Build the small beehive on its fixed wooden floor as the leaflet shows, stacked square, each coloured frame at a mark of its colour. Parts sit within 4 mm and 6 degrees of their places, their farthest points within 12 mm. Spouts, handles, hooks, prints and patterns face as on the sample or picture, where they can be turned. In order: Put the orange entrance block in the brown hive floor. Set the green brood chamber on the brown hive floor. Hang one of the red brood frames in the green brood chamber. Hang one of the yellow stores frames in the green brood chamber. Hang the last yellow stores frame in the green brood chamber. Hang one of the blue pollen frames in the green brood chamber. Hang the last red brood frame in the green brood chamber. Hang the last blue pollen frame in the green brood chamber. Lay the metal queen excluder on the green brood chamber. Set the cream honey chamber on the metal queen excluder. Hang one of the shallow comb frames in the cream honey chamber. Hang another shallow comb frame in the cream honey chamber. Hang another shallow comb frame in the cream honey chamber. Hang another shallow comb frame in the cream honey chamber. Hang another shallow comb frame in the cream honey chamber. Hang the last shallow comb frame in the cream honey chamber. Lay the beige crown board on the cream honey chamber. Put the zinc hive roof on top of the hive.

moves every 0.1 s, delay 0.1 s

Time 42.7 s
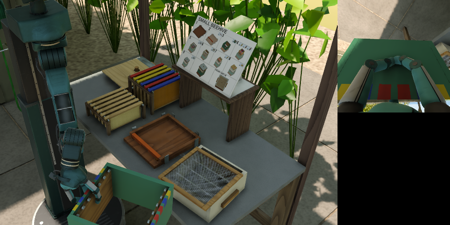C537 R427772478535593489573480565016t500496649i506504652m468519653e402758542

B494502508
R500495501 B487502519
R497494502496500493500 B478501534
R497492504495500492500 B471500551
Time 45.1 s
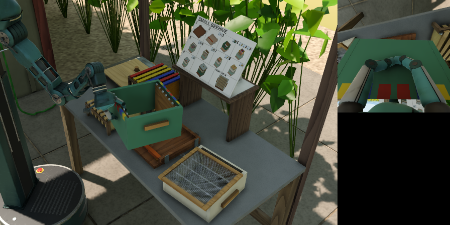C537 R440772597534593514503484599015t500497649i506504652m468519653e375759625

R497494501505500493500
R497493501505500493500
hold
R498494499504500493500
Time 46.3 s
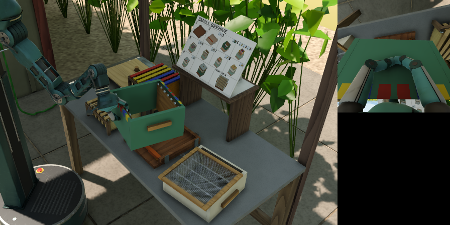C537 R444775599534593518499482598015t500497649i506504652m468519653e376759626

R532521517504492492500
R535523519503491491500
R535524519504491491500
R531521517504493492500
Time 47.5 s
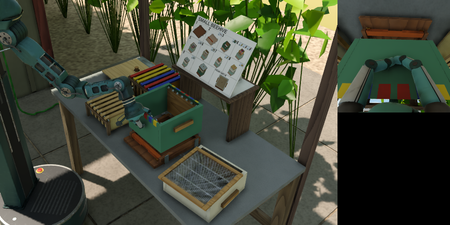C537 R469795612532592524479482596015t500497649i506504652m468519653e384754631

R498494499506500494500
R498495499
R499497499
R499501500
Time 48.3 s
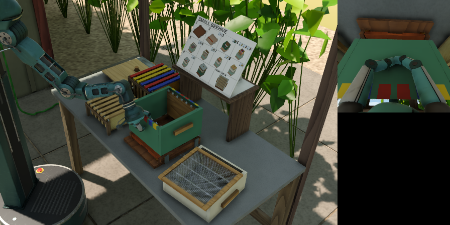C537 R469801613531592524478482596015t500497649i506504652m468519653e383754631

R498508500505501494500
R498504500
R498501499
R499500499
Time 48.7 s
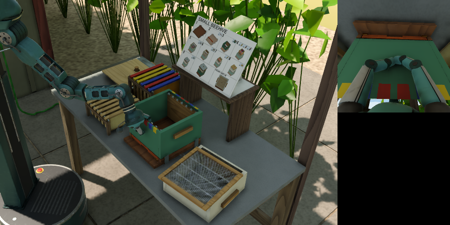C537 R469806613532592524479482596015t500497649i506504652m468519653e382755632

hold
hold
R499497500
R499500501500500502500t500516488i472484474m536479480
R500499501499500502500t500489500i499499494m517490493
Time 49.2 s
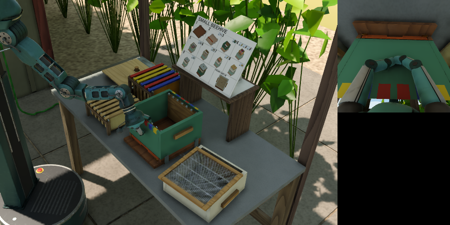C537 R469806613532591525479481596015t500497649i506504652m468519653e383755631

R500499501500500501500t500465503i526515500m498501499
R500499501500501501500i532518501m494504500
R499499501497501504500t500470503i535520502m492505500
R499500501496502506500i517510501
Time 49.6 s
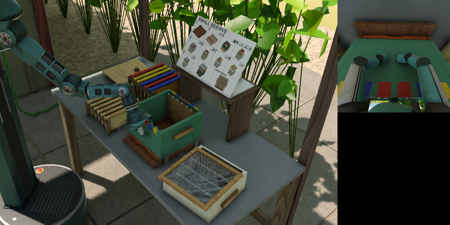C537 R470805613527594522481483597045t500470652i523513651m468519652e386752632

R501499502496502506500i505503500m498501500
R501499501497501504500i498499500
R500500501
hold
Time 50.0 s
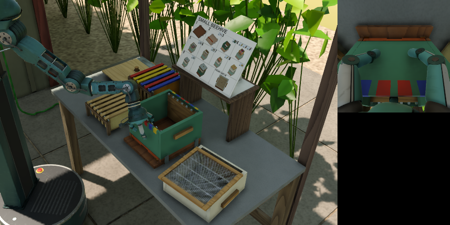C537 R470805613521596516484487598071t500457652i539523652m462522652e390748634

hold
R500497500499500501500
R501493501499500502500
R502483502498500503500
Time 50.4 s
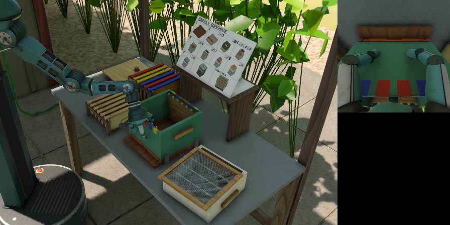C537 R469805613520597516484487598070t500457652i538522652m462522652e390748634

R502474501497500503500
R501464500497500503500
R498458498497501503500
R492459493496504504500
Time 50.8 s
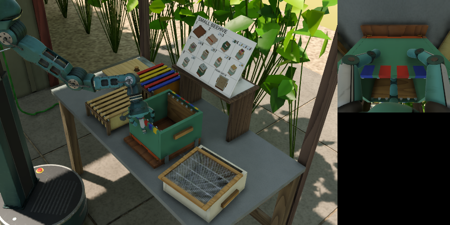C537 R470795614516598512484490598070t500457652i538522652m462522652e393744635

R486465486495508505500t500503500i498499500m502499500
R478476476494512506500t500508500i493496500m507496500
R472485468492516506500t500512500i490494500m510494500
R467493463490519507500t500512500i490494500m510494500
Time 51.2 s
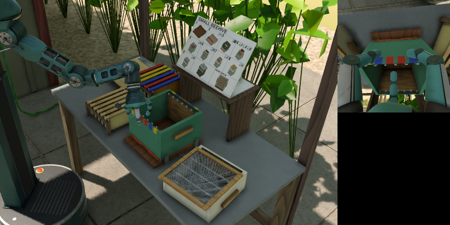C537 R465781608511599504495496600066t500460652i536521652m464521652e395742634

R466496462490520507500t500507500i490494500m509495500
R469498465491518507500t500502499i497498499m503498499
R475498470492516507500t500502500i499499500m501499500
R483498478494511505500t500501500i499500500m501500500
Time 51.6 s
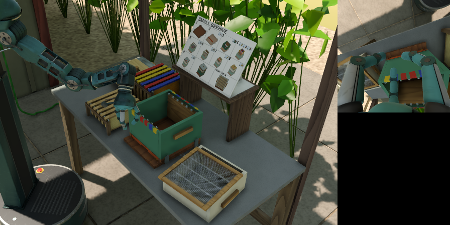C537 R451778593501599489522510597042t500471652i525514652m475515652e393743630

R489499486496507503500t500502500i497498500m503499500
R495500494498504502500t500501500i499499500m501499500
R498500498t500502500i498499500m502499500
Rt500502500m502499500
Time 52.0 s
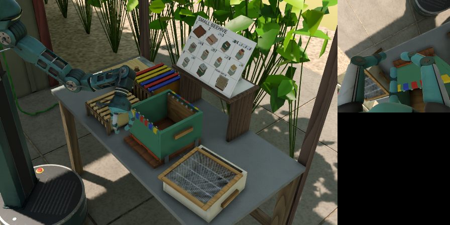C537 R445778586494598484533517593039t500472652i524514652m476514652e393743628

Rt500501500m501499500
hold
B501500505
B504500513
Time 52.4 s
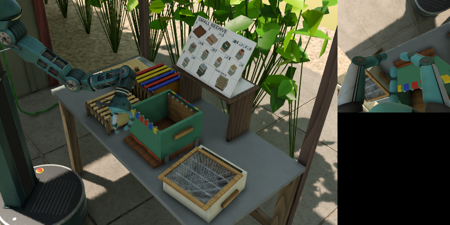C537 R445778586494598483533518593036t500474652i523513652m477513652e393742628

B507500525
R502500502 B510500535
B512501545
B514501553
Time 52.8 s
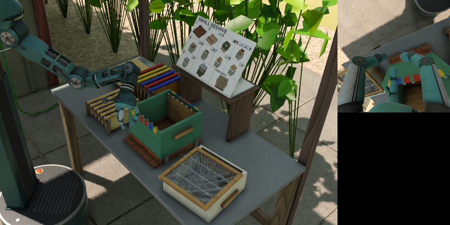C537 R452778596495598483526517595036t500473652i523513652m477513652e396742633

R500500501500499500500 B516501561
B518501567
B520501573
R501501501 B522502579
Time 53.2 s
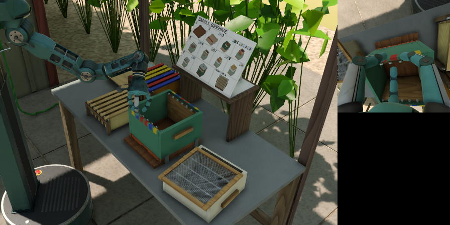C537 R466778622499598483508517598036t500473652i523513652m477513652e404743648

B523502584
B524502586
B524502586
R499499501 B524502587
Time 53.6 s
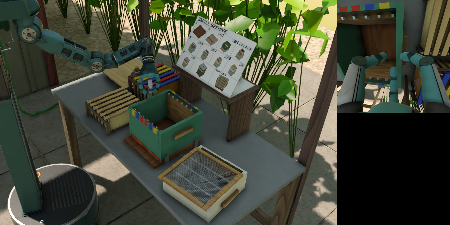C537 R478778661502598483485517597036t500473652i523513652m477513652e411742670

B523502586
B523502584
B522502579
B521502574
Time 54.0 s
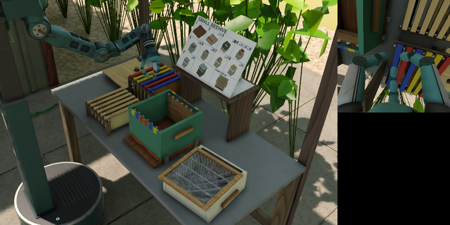C537 R479778702507598484462517591036t500473652i523513652m477513652e412742695

R500499499 B519502568
B517502561
B515501553
R500500499 B512501544
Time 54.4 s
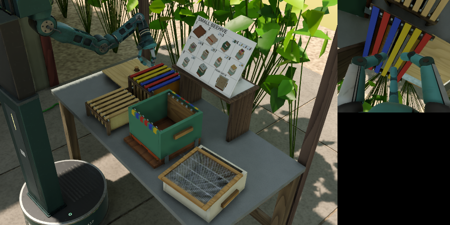C537 R473778734510598485445518582036t500473652i523513652m477513652e409742715

B510501535
R500500498 B507501526
B505501515
R501500498500501500500 B502501506
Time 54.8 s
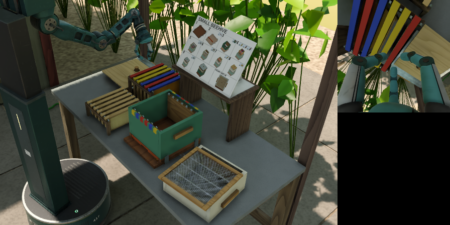C537 R468778749511598486438518576036t500473652i523513652m477513652e405742726

hold
R500499499
hold
hold
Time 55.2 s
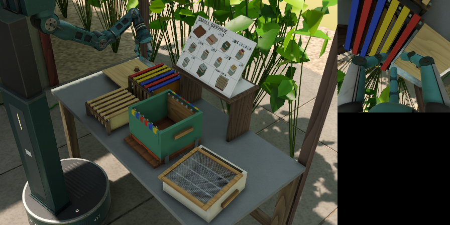C537 R468778749511598486438518577036t500473652i523513652m477513652e405742727

hold
hold
hold
R500504500 B500500500
R500509500
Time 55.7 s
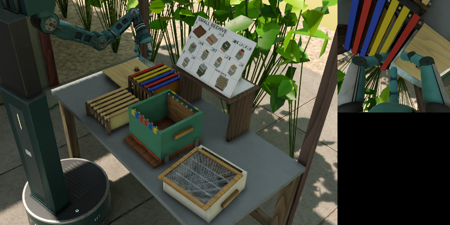C537 R468778749511598486438518576036t500473652i523513652m477513652e405742727

R500517501499500499500
R500522501498501498500
R500525501
R500524501499500499500
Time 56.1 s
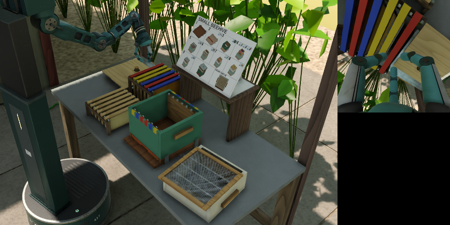C537 R468784749512598485439519576036t500473652i523513652m477513652e404744727

R500519501499500499500
R500513501
R500506500
hold
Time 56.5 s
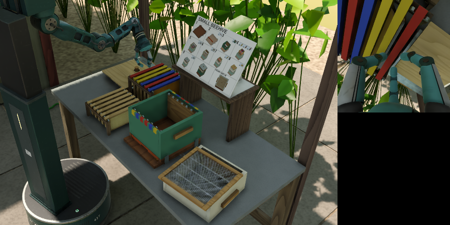C537 R468792750513598483439521576036t500473652i523513652m477513652e403744727

hold
R500500500
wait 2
R500503500
R500506500
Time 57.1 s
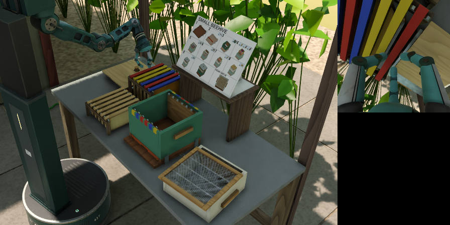C537 R468793750513598483439521576036t500473652i523513652m477513652e403744727

R500510500
R500512500
R500513500
R500512500
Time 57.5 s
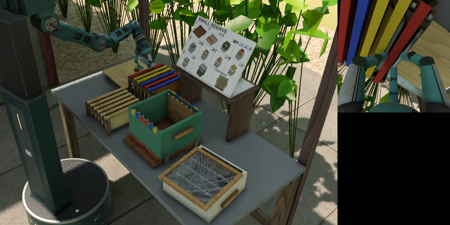C537 R468796750513598483439521576036t500473652i523513652m477513652e403745726

R500508500
R500504500
R500502500
R500502500t500499501
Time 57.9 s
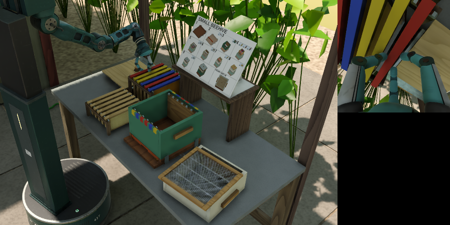C537 R468800750513598483439521576036t500474652i523513652m477513652e403745727

hold
Rt500498501i496498501m503498501
hold
Ri496498500m504498500
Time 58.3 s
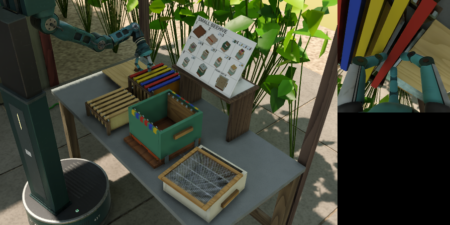C537 R468800750513598483439521576035t500474652i523513652m478513652e403744727

Rt500501500i498499499m501499499
Rt500506498i493496496m507496496
Rt500514494i484491491m516491491
Rt500521490i476486485m524486485
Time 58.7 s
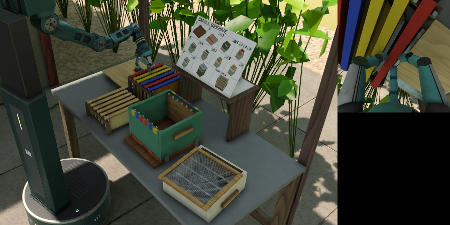C537 R468800750513598483439521576027t500475652i517510651m482510651e403745727

Rt500521490
R500499500t500522490
Rm517490489
hold
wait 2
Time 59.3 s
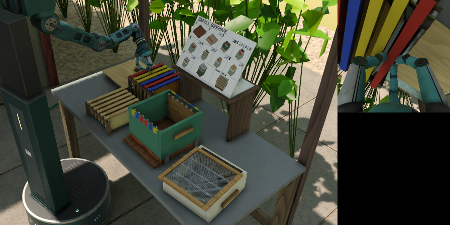C537 R468800750513598483439521576018t500474652i511506648m489506649e403745726

hold
R500498499
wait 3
R500495500
R500490500
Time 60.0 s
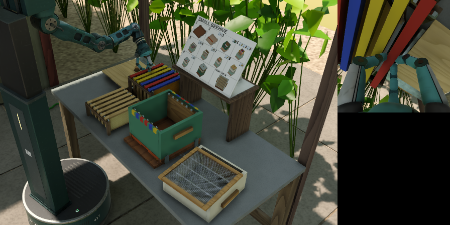C537 R468800750513598483439521576018t500474652i511506648m489506649e403745726

R500482502499500500500
R499474503
R499462505498500501500
R500454505497500502500
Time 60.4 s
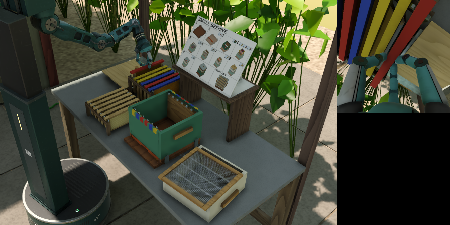C537 R468792750513598482439522576017t500474652i511506648m489506649e403744727

R502448508496500503500
R504446507496500504500
R507448503497500504500
R509454494497500503500
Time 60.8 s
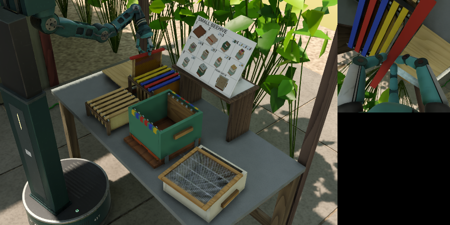C537 R469771753508597478438523575017t500474652i511506648m489506649e407734732

R511463480497500502500
R512472467498500501500
R511481455
R510487448
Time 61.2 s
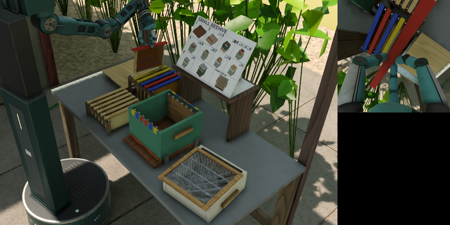C537 R474757744506597475437523574017t500474652i511506648m489506648e412727731

R508490444
R507490443500499500500
R505491443501499500500
R504491444502500500500
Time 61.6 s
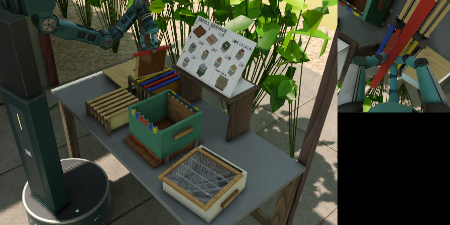C537 R477753721506597476437523574017t500474652i511506648m489506648e416737720

R504491444502500499500
R505491443
R507492444501500498500
R508492444502501498500
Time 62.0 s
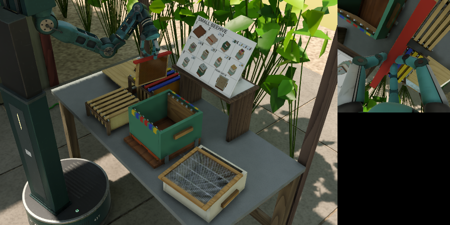C537 R479750697507597478437521575017t500474652i511506648m489506648e419742707

R510493444502501497500
R512493444501501496500
R513495445501500496500
R513497445501500497500
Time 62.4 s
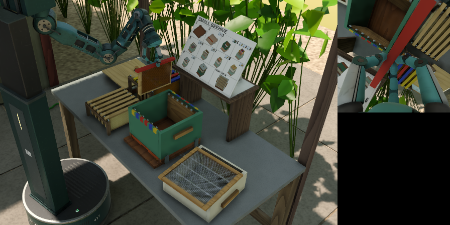C537 R483747674511598481439522576017t500474652i511506648m489506648e422744692

R514500445
R514501446500500498500
R512503452
R509504459500500499500
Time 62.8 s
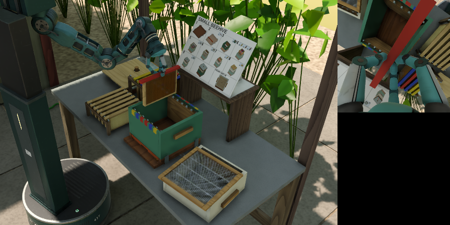C537 R489748651514597482439522576017t500474652i511506648m489506648e424743678

R506503471
R503501482
R501500493
R500499498
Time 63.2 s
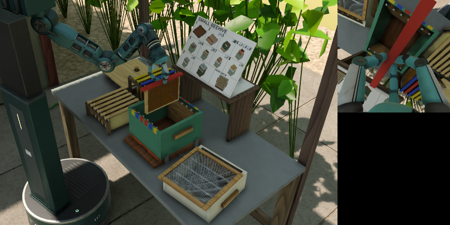C537 R491749640514598483439522576017t500474652i511506648m489506648e424741670

hold
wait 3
R499499501
hold
R499500501
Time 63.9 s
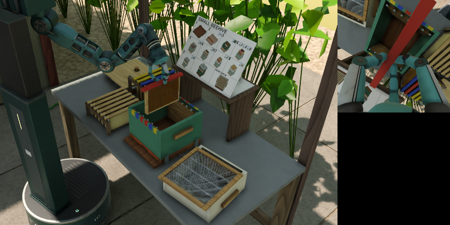C537 R491749640514597482439522576017t500474652i511506648m489506648e424742670

hold
hold
R500502500t500521491i485492491m514492491
R500506501t500518492i489494493m511494493
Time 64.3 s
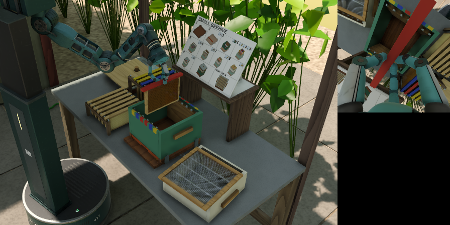C537 R491749640514597482439522576017t500474652i511506648m489506648e424742670

R500516501t500516494i491495495m508495495
R500526501t500515494i493496496m506496496
R500537500500500499500t500514495i495497497m505497497
R500544500t500513495m504498497
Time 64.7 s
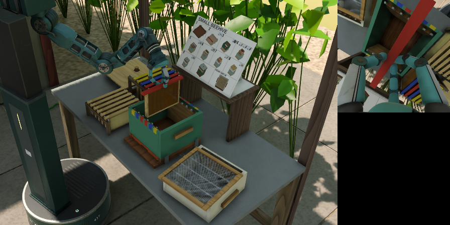C537 R491756641514597482439522576017t500473653i511506649m489506648e422745670

R500548500i496498498m503498498
R500547500t500512495i497498498
R499541500t500512496m503499499
R499535500
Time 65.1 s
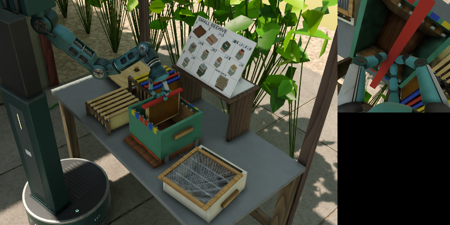C537 R492775640514597483439523576018t500473653i511506649m489506648e414753671

R499527500t500511496m502499499
R500519500i497498499
R500512500
R500508500
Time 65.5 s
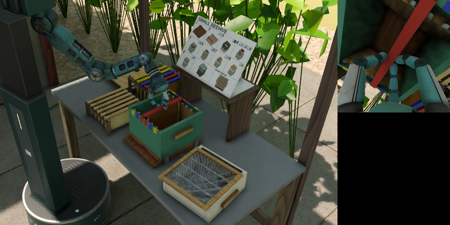C537 R492788640515597483439523576018t500473653i511506649m489506649e410757672

R499504500
R499503500i498499498
R500500500t500509497i501500500m499500500
R501499500t500504499i507504502m493504502
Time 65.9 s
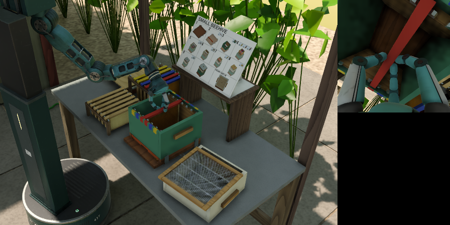C537 R492790640515597482439523576018t500473653i511506649m489507649e410758672

R501498500t500501499i511506503m489506503
Ri511506503m489506503
Ri509505503m491505503
R499500500t500501500i504502501m497502501
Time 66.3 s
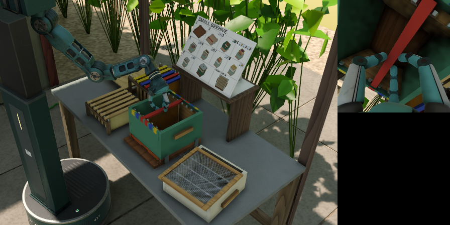C537 R492790640515597482439523576032t500473652i520511651m480512652e410757672

Ri501500500
hold
Rm501499500
R499501500
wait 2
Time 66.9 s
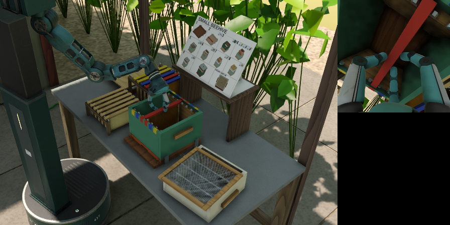C537 R492790640515597482439523576036t500474653i523513652m477513653e410758672

hold
R500495501
R499490503t500502500
R498484511
R496482519t500501500
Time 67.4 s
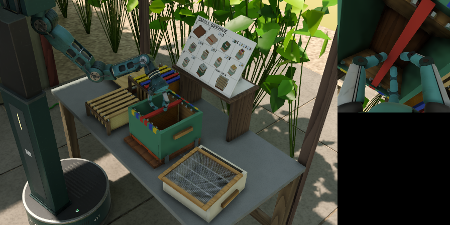C537 R492788641515597482439523576036t500474653i523513652m477513653e410757672

R495482531500500501500t500499500
R492485541
R491490550
R489496553500501501500
